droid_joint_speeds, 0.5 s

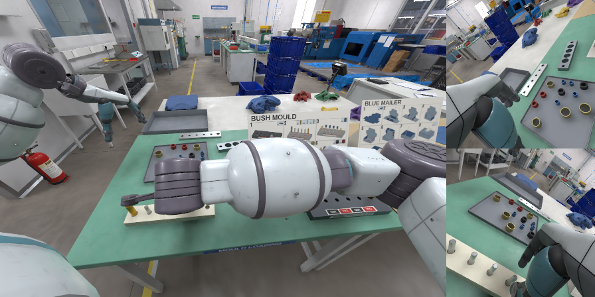R joints 112 4 -92 129 46 -94 92, 420 249 942, 0 0 -100, 86 50 0, 17, tips 22 32 153, 23 84 155, 9 54 92. L joints 6 65 54 124 76 -91 13, 497 568 1081, 0 0 -100, -100 0 0, 119, tips 21 14 152, 30 -130 154, 6 -130 154. Torso joints 412. Base. Head 26 39. Camera 222 37 1374, 70 33 -64, 43 -90 0

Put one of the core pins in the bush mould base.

[-0.04, 0.01, -0.05, -0.02, -0.07, 0.03, 0.00, 0.91, 0.000, 0.009, 0.000, 0.000, -0.010, 0.000, 0.000, 0.000, 0.000, 0.00, 0.00, 0.00, 0.00, 0.00, 0.00, 0.00, 0.00, 0.000, 0.000, 0.000, 0.000, 0.000, 0.000, 0.000, 0.000, 0.000, 0.000, 0.000, 0.000, 0.000, 0.00, 0.00]
